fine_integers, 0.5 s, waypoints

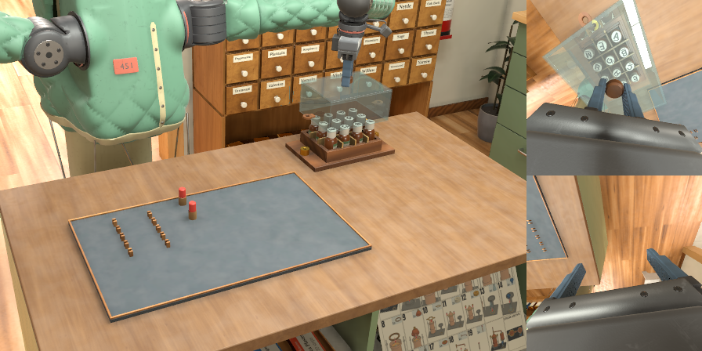R 598 -618 284, 0 0 -100, 0 -100 0, 110. L 557 391 208, 0 0 -100, 67 -74 1, 29. Base. Camera 1794 -727 861, -71 50 -50, 56 83 4
59778,-61840,28382,-31408,-13,33,11000,55668,39122,20781,29250,11332,32,2864,0,0,0

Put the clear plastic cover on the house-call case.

59804,-61876,28351,-31411,-12,48,11000,55605,39201,16982,29313,11212,17,1869,2,1,1
